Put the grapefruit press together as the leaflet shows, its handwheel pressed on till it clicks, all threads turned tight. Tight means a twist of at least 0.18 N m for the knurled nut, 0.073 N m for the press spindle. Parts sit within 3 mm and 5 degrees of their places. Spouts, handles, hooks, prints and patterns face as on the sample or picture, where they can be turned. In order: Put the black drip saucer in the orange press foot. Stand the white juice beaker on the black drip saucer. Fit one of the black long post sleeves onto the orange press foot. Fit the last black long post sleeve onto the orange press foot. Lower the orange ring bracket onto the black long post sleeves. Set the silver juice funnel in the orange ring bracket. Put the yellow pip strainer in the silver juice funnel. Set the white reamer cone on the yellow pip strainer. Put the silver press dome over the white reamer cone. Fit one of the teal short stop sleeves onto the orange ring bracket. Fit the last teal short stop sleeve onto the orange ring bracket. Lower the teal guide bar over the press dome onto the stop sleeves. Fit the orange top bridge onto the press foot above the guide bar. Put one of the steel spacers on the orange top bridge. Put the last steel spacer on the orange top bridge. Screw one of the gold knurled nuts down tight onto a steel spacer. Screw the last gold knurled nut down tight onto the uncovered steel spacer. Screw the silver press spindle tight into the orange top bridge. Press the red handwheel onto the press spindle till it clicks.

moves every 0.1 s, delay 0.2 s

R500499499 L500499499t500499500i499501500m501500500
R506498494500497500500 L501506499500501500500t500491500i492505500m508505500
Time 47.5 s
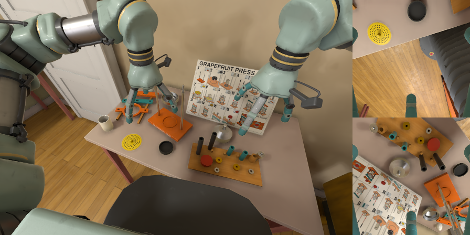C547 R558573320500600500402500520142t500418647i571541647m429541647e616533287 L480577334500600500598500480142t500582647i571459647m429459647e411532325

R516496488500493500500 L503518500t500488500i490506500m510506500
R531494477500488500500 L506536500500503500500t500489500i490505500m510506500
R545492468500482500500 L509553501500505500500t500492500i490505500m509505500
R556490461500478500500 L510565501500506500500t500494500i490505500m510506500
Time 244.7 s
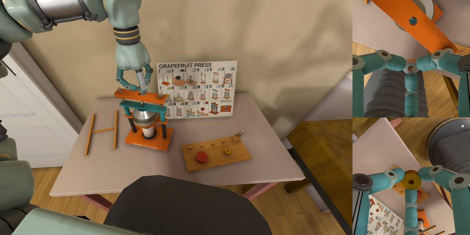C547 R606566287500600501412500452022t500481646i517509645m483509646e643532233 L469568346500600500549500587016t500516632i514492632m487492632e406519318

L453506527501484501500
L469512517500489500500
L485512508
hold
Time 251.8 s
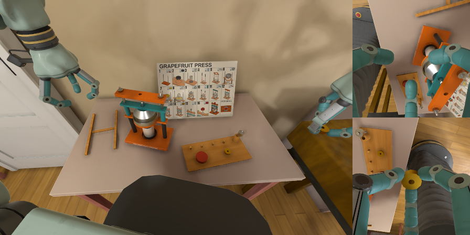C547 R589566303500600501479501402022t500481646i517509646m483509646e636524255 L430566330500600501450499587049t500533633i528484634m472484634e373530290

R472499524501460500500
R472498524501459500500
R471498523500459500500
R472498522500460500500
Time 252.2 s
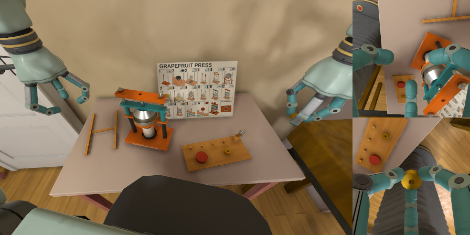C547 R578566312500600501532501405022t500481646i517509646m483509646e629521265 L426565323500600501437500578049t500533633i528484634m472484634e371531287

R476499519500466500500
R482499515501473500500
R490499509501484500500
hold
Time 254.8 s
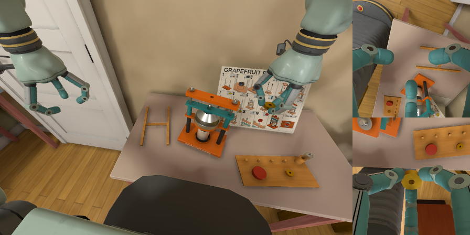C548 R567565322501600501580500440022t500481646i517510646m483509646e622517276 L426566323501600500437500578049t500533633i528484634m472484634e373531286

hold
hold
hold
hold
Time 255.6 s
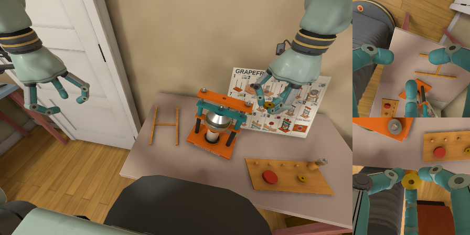C547 R566565323500600501580500440022t500481646i517509646m483509646e620517277 L426565323500600500437500578049t500533633i528484634m472484634e371531286

hold
hold
hold
R493498505500489500500
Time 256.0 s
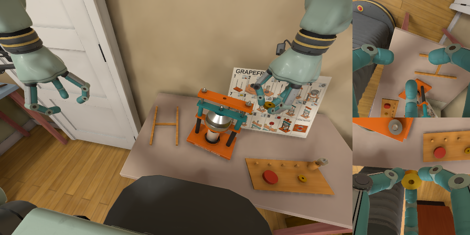C547 R567566323500600501580501440022t500481646i517509646m483509646e619517277 L426565323500600500437500578049t500533633i528484634m472484634e371531286

R486497512500478500500
R478497519500467500500
R474496523500463500500
R472496524500460499500
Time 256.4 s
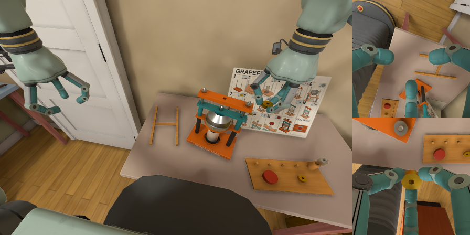C547 R565565324500600501585500448022t500481646i517509646m483509646e618516278 L426565323500600500437500578049t500533633i528484634m472484634e371531287

R472495524500459500500
R472495523501458500500
R473496523501458500500
R473496523500458500500
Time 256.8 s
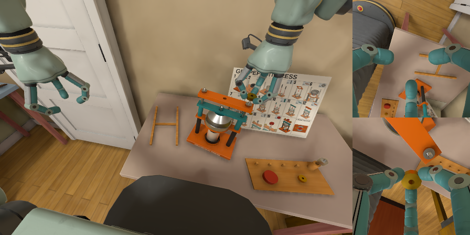C547 R556564332500600500600500490022t500481646i517509646m483509646e608513286 L426565323500600500437500578049t500533633i528484634m472484634e371531286

R473496524500458500500
R472496524500459500500
R472496524501459500500
R472496524501459500500
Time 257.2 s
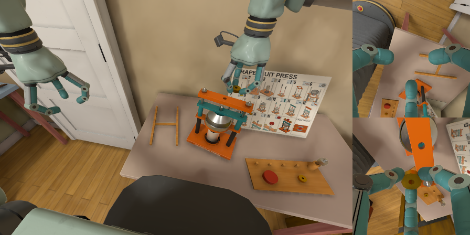C547 R546563341500600500592500538022t500481646i517509646m483509646e597511292 L426565323500600500437500578049t500533633i528484634m472484634e371531286

R473496524500458500500
R473496524500458500500
R474497523500459500500
R478503518501466500500
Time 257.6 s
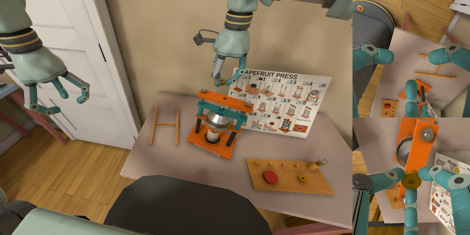C547 R537562350500600500564500576022t500481646i517509646m483509646e585510298 L426565323500600500437500578049t500533633i528484634m472484634e371531286

R484510513501475500500
R492510506501486500500
R497506502
R500501499500498500500
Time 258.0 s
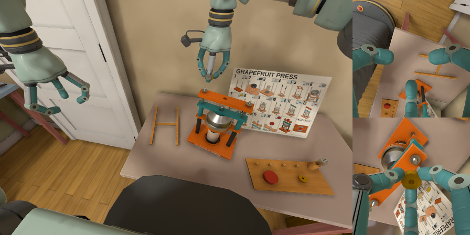C547 R529563357500600500528500596022t500481646i517509646m483509646e573511302 L426565323500600500437500578049t500533633i528484634m472484634e371531286

hold
Rt501513494i483492491m514491493
hold
R501503499
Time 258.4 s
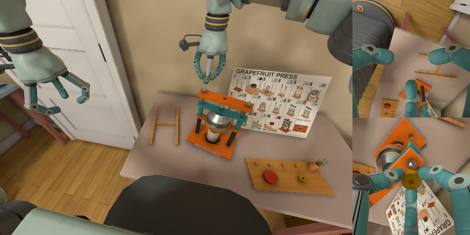C547 R527565358500600500522500597022t500481646i517509646m483509646e572512302 L426565323500600500437500578049t500533633i528484634m472484634e371531286

R502512499
R502519498
R502520498
R501516498499500500500
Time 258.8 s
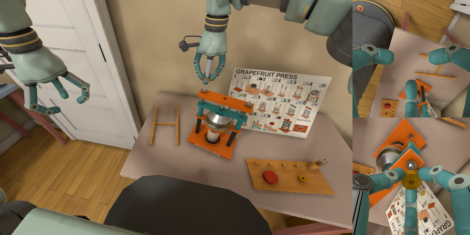C547 R527566358500600500522500597022t500481646i517510646m483510647e572513303 L426565323500600500437500578049t500533633i528484634m472484634e371531286

R501513498
R501509498
hold
hold
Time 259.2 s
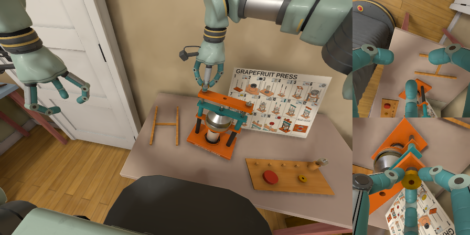C547 R528573358500600499522501597022t500481646i517510646m483510647e574516304 L426565323500600500437500578049t500533633i528484634m472484634e371531286

R501499498
hold
hold
R501499498500523501500
R501499498500547501500
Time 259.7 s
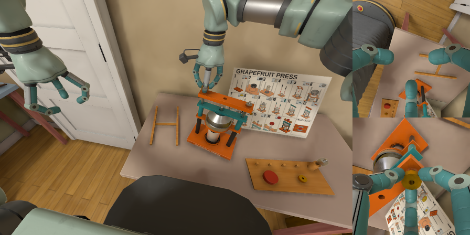C547 R528575358501600499522501597022t500481646i517510646m483510647e574517304 L426565323500600500437500578049t500533633i528484634m472484634e371531286

R501499498500566500500
R501499498500572500500t501513494i484491492m515491492e500508503
R501499498500573500500
R501499498501573500500
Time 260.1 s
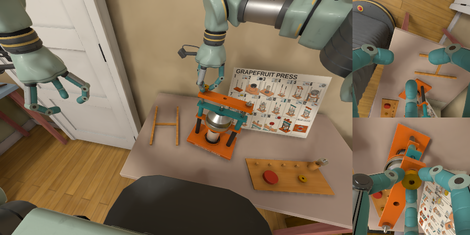C547 R528575358500600499567501574022t500481646i517510646m483510646e575518305 L426565323500600500437500578049t500533633i528484634m472484634e371531286

R501499499500573500500
R501499499500573500500
R501499499500573500500
R501499498500573500500e500509504
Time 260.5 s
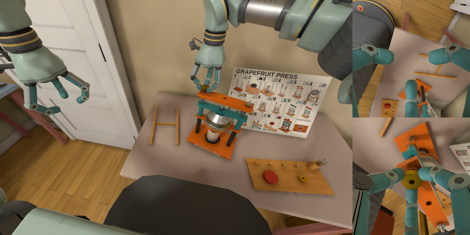C547 R528575358499600500600501499022t500481646i517509646m484510646e575519305 L426565323500600500437500578049t500533633i528484634m472484634e371531286

R501499498500573500500
R501498498500574500500t501513494m514489492
R501499498500573500500
R501499498500573500500
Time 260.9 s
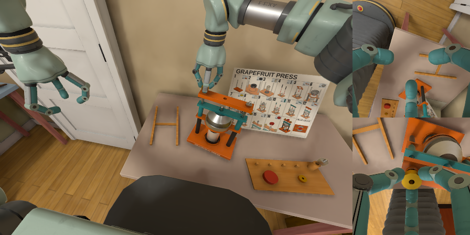C547 R528575358499600500565501424022t500481646i517509646m484510646e576522306 L426565323500600500437500578049t500533633i528484634m472484634e371531286

R501499498500573500500
R501498498500573500500
R501498498500573500500e497511504
R501499498500573500500
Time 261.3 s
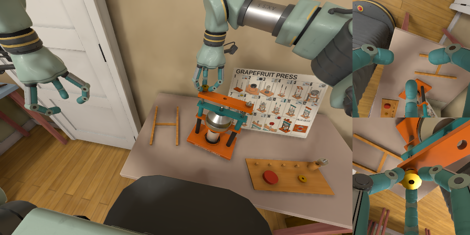C547 R528575358500600501486500401022t500481646i517509646m483510646e577524306 L426565323500600500437500578049t500533633i528484634m472484634e371531286

R500499498500574500500
R500498498500574500500
R500498498500573500500
R501498498500573500500t501513494i484493491
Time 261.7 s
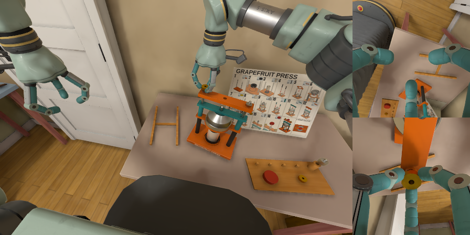C547 R528575358500600500416500445022t500481646i517509646m483510646e577527307 L426565323500600500437500578049t500533633i528484634m472484634e371531286

R501498498500573500500
R501499498500573500500
R501498498500573500500e495514505
R501498498500573500500
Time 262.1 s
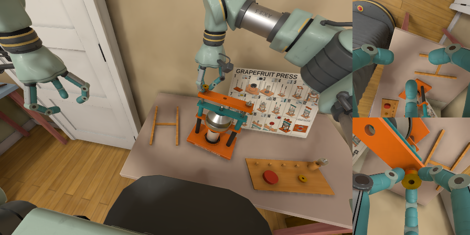C547 R528575358501600500401501516022t500481646i517509646m483510646e576529308 L426565323500600500437500578049t500533633i528484634m472484634e371531286

R501498498500573500500
R501498498500569500500
R501498498500550500500
hold
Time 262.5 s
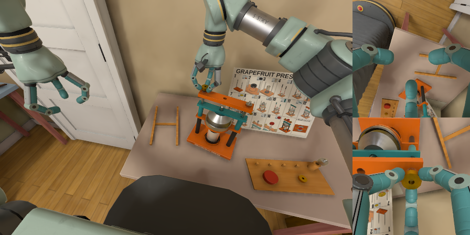C547 R528575357501600499456501590022t500481646i517510646m483510646e576534309 L426565323500600500437500578049t500533633i528484634m472484634e371531286

hold
R501498498500502500500
hold
hold
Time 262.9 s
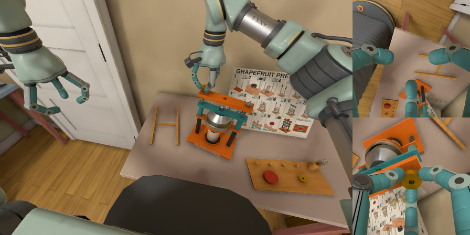C547 R528575357500600499488501599022t500481646i517510646m483510646e575536310 L426565323500600500437500578049t500533633i528484634m472484634e371531286

hold
Rt501506497i492496496m507494496
Rt500501500i499500500m501500500
Rt500499500i501501500m499501500
R501499499501495500500t500497500i502501500m498501500
R501499499500475500500t500496500i503502500m497501500
R501499499500452500500t500495500i504502500m496502500
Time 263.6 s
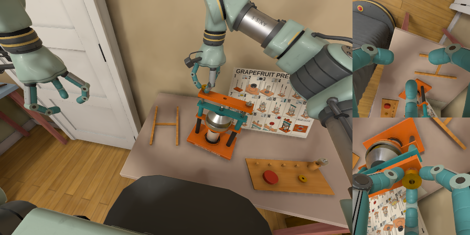C547 R528575357501600499488501599026t500480647i519511646m482511647e575536310 L426565323500600500437500578049t500533633i528484634m472484634e371531286

R501498499500435500500i502502500
R501498499500428501500i501501500
R501499498500426501500t500499500
R501499498500425500500i501500500
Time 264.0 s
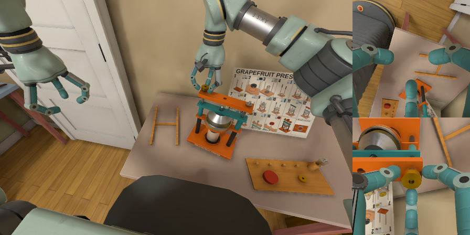C547 R528575358501600500439501579035t500475646i522513646m478513647e576533309 L426565323500600500437500578049t500533633i528484634m472484634e371531286

R501499498500425500500
R500499498500425500500e497493499
R500498499500425500500
R501499499500425500500
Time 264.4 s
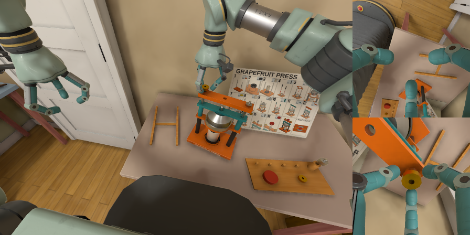C547 R528575358501600500400501505036t500474647i523513646m478513647e576529308 L426565323500600500437500578049t500533633i528484634m472484634e371531286

R501498498500425500500
R501499498500425500500
R501499498500425501500
R500499498500425501500
